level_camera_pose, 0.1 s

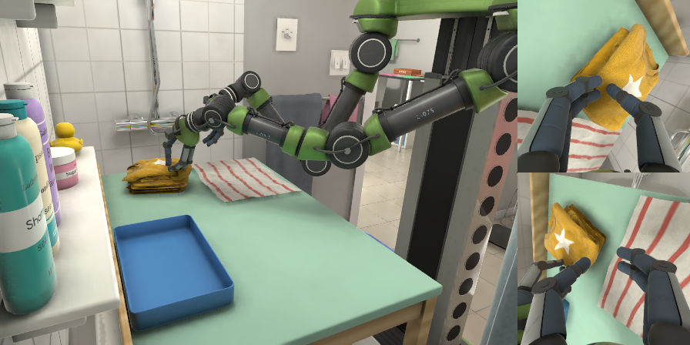R -176 306 1155, -45 88 -14, 59 41 69, 37, tips 0 -28 145, 12 27 147, -12 27 147. L -248 350 1019, -44 89 11, -72 -42 55, 6, tips 0 12 146, 12 -11 146, -12 -11 146. Base. Camera 1238, 1 34 94, 100 -3 0
R456577539455588486559541569037t500500500i500500500m500500500 L438588505456589511428458555006t500500500i500500500m500500500 B500500500

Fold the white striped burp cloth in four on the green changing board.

Ri500501501 L438590505456589511428458555006
